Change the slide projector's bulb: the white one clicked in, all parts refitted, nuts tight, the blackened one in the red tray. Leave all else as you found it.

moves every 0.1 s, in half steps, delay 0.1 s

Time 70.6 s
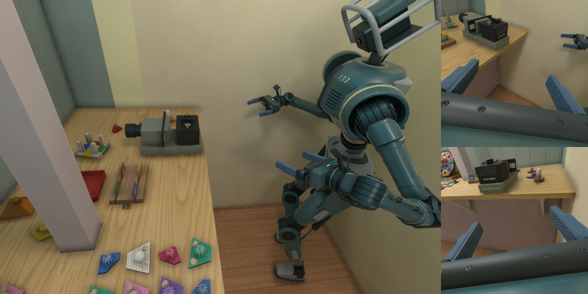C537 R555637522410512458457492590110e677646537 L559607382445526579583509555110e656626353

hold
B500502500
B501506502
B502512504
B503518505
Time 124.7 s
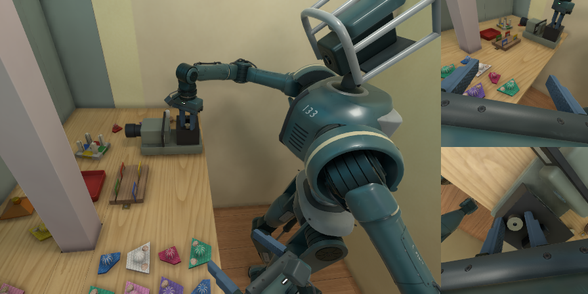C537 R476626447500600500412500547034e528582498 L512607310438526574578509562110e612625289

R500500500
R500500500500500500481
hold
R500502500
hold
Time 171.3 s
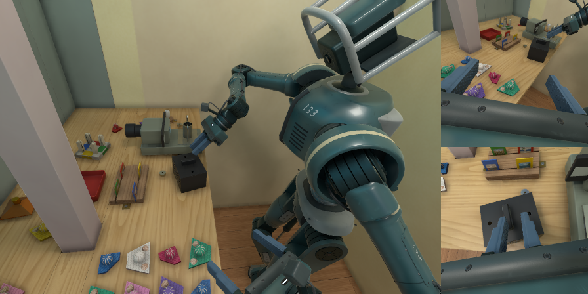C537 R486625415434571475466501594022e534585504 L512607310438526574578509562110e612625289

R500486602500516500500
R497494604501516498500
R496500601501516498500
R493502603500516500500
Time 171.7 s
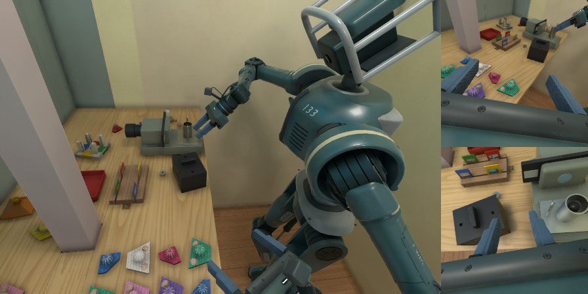C537 R486622437432571483477501597049e551582517 L512607310438526574578509562110e612625289

R492506594500512500500
R486510577500508500500
R485512554500506500500
R487514529
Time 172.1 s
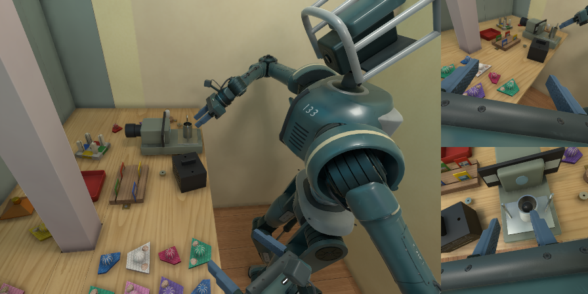C537 R483624455431571489485501599049e564581523 L512607310438526574578509562110e612625289

R490512512
hold
hold
hold
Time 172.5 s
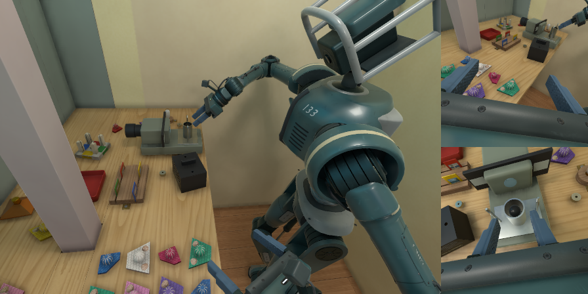C537 R482625458430571489486501599049e565582523 L512607310438526574578509562110e612625289

hold
R496506501503502499500
R490512499
R480522498
R474528496
R476530497
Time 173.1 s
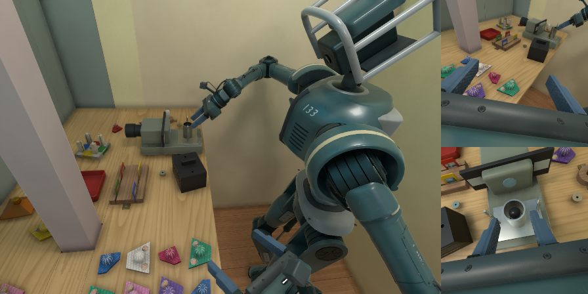C537 R479629458431572491487500599049e561583522 L512607310438526574578509562110e612625289

R480524498
R485516500
R490510497
R494506498
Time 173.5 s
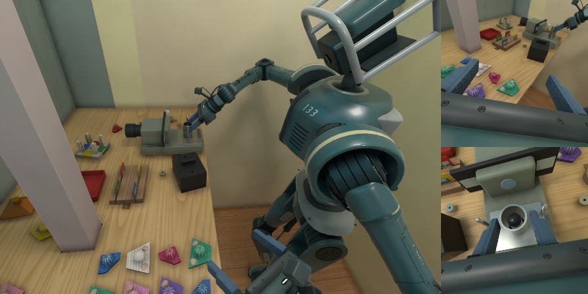C537 R475634457431572491487500599049e558585520 L512607310438526574578509562110e612625289

hold
hold
R500500500500500500484
hold
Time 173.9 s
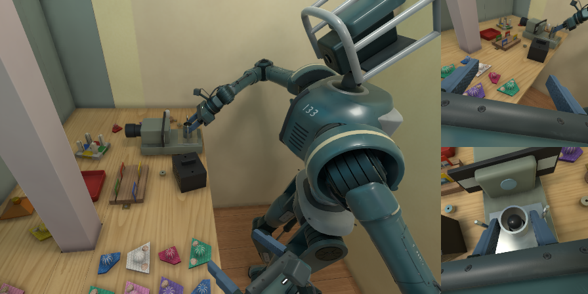C537 R474634457431572491487500599049e558585520 L512607310438526574578509562110e612625289

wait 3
R500500500500500500494
hold
hold
R500490500
R502478501
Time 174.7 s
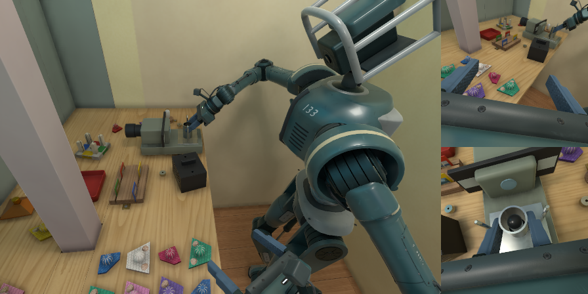C537 R474634457431572491487500599039e558585520 L512607310438526574578509562110e612625289

R502460501
R500442500
R499420502500502500500e497464501
R500408506500506500500e497460501
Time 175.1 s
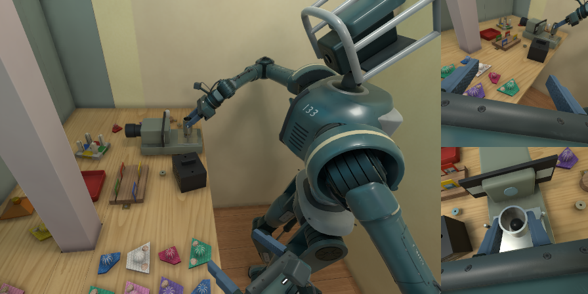C537 R474624457431572491487500599039e558580521 L512607310438526574578509562110e612625289

R500416521500508500500e505468506
R498436539500512500500e515476505
R497468564500516500500
R493498582500520500500
